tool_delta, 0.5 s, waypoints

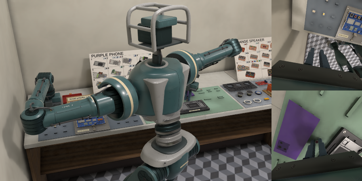R 338 939 1617, -1 100 0, 87 1 -50, 12. L -404 797 1178, 1 100 -1, 96 0 27, 18. Base. Camera 953, 0 48 88, 100 -1 0

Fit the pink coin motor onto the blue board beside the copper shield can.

R500500493500500500488 L500500500 B500500500
